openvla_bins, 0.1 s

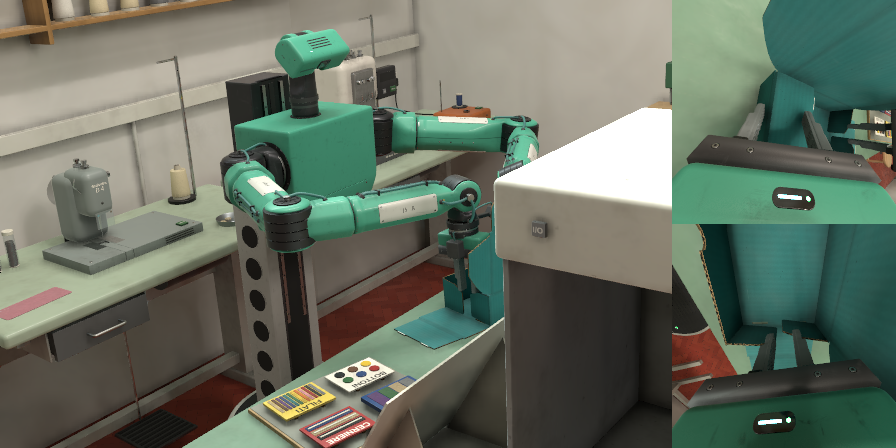R 289 134 1925, 13 95 27, 71 10 -69, 26. L 463 70 2036, 14 87 -48, -77 -21 -60, 56. Base. Camera 1650, -8 -94 -32

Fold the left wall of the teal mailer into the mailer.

128 128 128 128 128 128 62 127 130 128 136 131 117 124 128 128 128
